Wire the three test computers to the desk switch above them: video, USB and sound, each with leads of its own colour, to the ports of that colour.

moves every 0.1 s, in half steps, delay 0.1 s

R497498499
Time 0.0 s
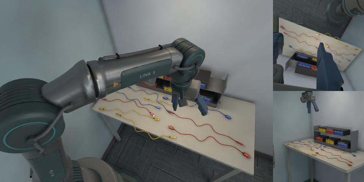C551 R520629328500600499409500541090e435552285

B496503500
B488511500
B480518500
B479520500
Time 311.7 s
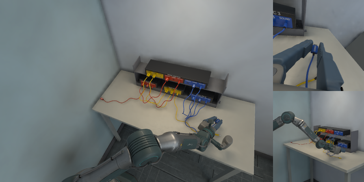C551 R595721352573534559563499422019e480634292

R381484482499488502500
R380484499500488500500
R382482512500488500500
R384472524500488500500
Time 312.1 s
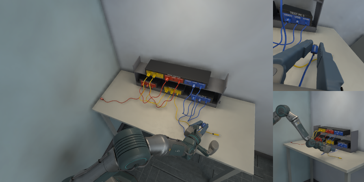C551 R571718348569535564569499427019e471620289

R391458532501486501500
R414436540501486501500
R441416548500486500500
R472402555500486500500
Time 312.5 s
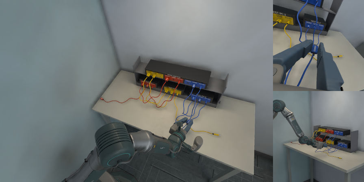C551 R550710354563535569574499433019e459609289

R495398559502486499500
R510402567502488499500
R513410576500490500500
R515424588500490500500
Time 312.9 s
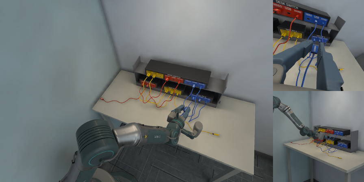C551 R548691366557534575580499440019e449602289

R517438596502488499500
R519468601502488499500
R518494601502488499500
R514524583502490499500
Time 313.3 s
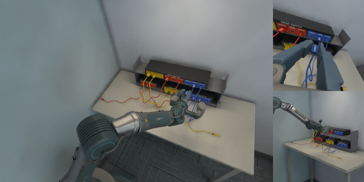C551 R553679386551535579584499446019e449605295

R510538559502494499500
R505536536502496499500
R503522521
R499510507
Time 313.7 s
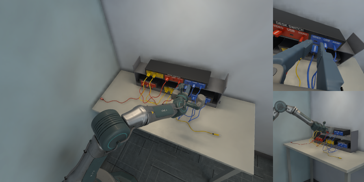C551 R556685400547534582587499451019e456613303

R496500502
hold
hold
hold
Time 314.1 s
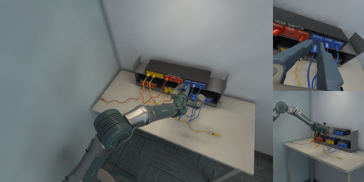C551 R556687401546534582587499451019e457614304

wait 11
R502498508500498500500
R508498514
R510500519501498497500
R510498519
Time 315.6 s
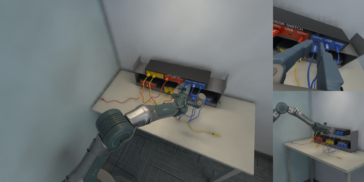C551 R557687403545534582588499452019e458615305

R507496519
R505496515
R504496512
R504496509
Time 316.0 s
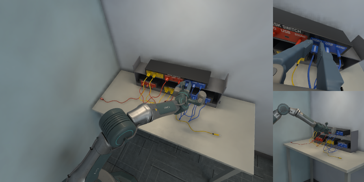C551 R559687407545533583588498452019e460618307

hold
hold
hold
R502496513502500499500
R504496521
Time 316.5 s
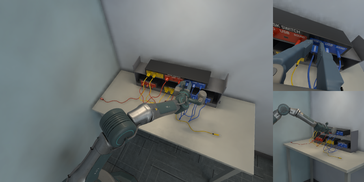C551 R560687407545534583588498452019e460619307

R504496527504500498500
R503496528
R504496530
R504496525
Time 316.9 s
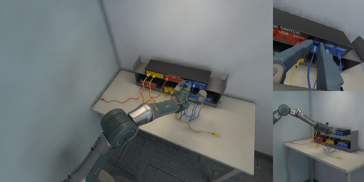C551 R560687409545534583588498452019e461620309

R500496513
R496496502
R494496496499500498500
R493496495
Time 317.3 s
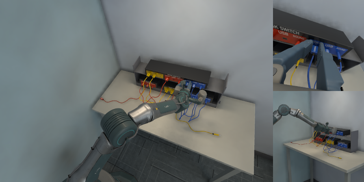C551 R560687409546533583588498452019e461620308

hold
R493496495501498502500
hold
hold
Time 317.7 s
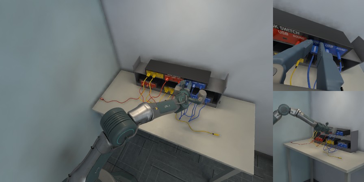C551 R560687409546533582588498452019e460619308

R495496498500498500510
R496496500500498500506
hold
R497496499500500500500
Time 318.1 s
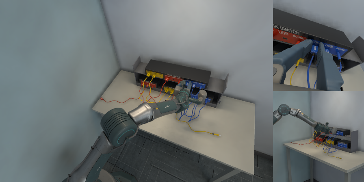C551 R560687409545533583588498453027e461620308

R496486491500502500500
R493472481498504501500
R486456458495508503500
R481454436490514507500
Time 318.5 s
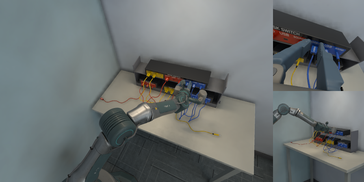C551 R560685407546534582587498452025e459618307

R480472420486522512500
R483500412482526517503
R486518408481530518500
R491522403481532515504
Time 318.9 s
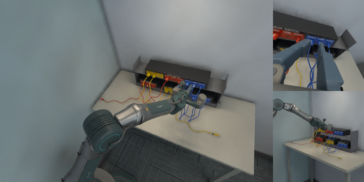C551 R556679392554544572580500440025e450607299

R492524403481534511500
R496530404483536508500
R502536405485536505500
R506544405485538503500
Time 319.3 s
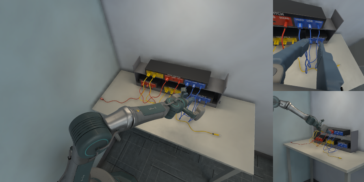C551 R556684373564557552564498423029e443601294

R513550403486538499500
R517552404488538496504
R525558404489538491500
R533564408491538488505
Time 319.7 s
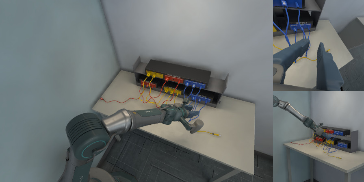C551 R559693353575560528542490410029e443600293

R542570416494536483500
R550572429498532479500
R559574455504526473500
R564572478508518471500
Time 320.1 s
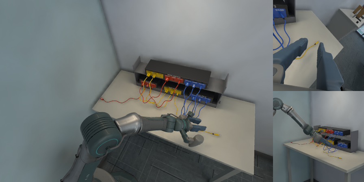C551 R567707336585552506517484403034e452607297

R562564497511512474500
R551550507511506476503
R533532509508502482500
R519520506506500489500
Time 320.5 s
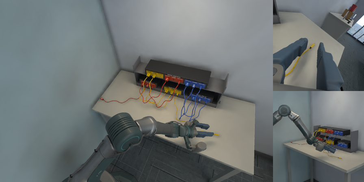C551 R580720334593536501505489401034e466623304

R508506502
R500500500501500498500
hold
R498498499
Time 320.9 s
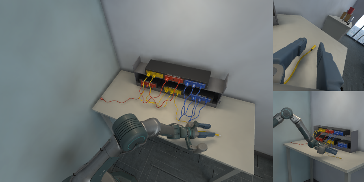C551 R583723335595531502504491400037e469627306

hold
hold
hold
R504500499500504500497
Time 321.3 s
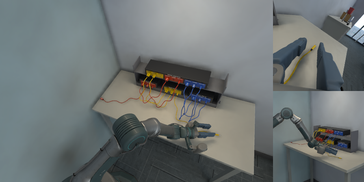C551 R583723335595531501504491400037e470627306

R515504500500510500490
R529510502501518498500
R537514501499522498496
R534520501498520498500
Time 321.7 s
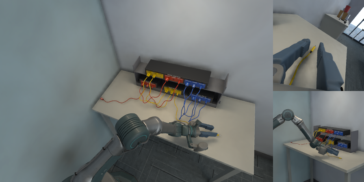C551 R587725335595530493495491400024e471631308

R526518503500516498500
R516516503500510500500
R508514503500504500500
R502514502
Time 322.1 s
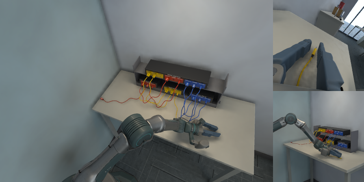C551 R593729336594530483485491402023e475640313

R500512502
R498506500
hold
hold
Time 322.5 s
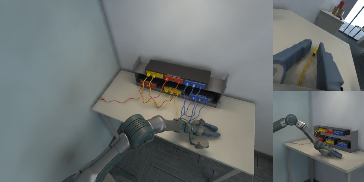C551 R593731336594530483485491401022e476643313

R498502500500500500478
hold
hold
hold
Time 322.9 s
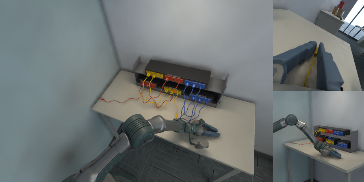C551 R593732337594529483485492401007e476643314

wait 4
R484492498498498502500
R468486501498496504500
R439476509495494507500
R413470514492492511500
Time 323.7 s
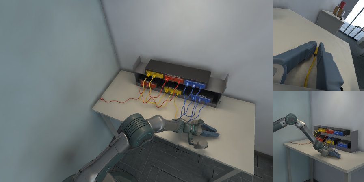C551 R590731337594530484487490401007e474640313

R396470516491490515500
R390472514492490519500
R402464509491490525500
R415456505491492531500
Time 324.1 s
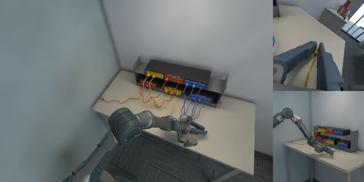C551 R571726340592539489495484401007e463625313

R416460518494488536500
R409470536497482535500
R409466549502476532500
R417454557507472528500
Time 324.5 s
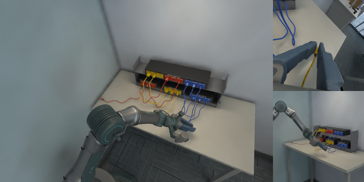C551 R553719344582558494508479402007e450611308

R432434564513470522500
R444420568517468518500
R458410573521466511500
R467410575524466504500
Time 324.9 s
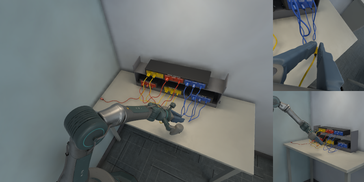C551 R539707357570570514530489405007e438600300

R468418578524466500500
R466424584523466498500
R463432589523466494500
R463442589523466492500
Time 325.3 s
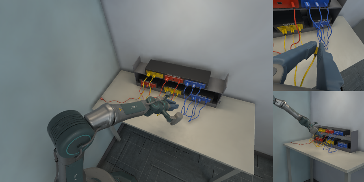C551 R532691373563567541552504415007e431596294

R465452584519470490500
R469460577519474488500
R466468578519476486500
R463472589520474482500
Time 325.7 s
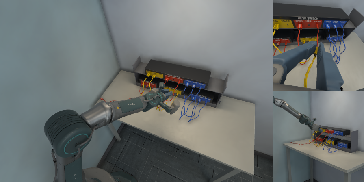C551 R525682391555556562569511429007e430595295

R457482600520474480500
R458504599519476479500
R460522590517482480500
R467534573512488484500
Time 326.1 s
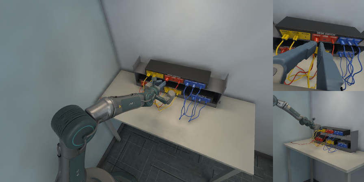C551 R517679410549540577582509443007e432599302

R475532554507492487500
R482522533505494490500
R489510518
hold
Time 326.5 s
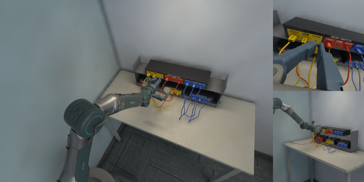C551 R512686423547531583586504449007e435605312

hold
hold
R499498498
hold
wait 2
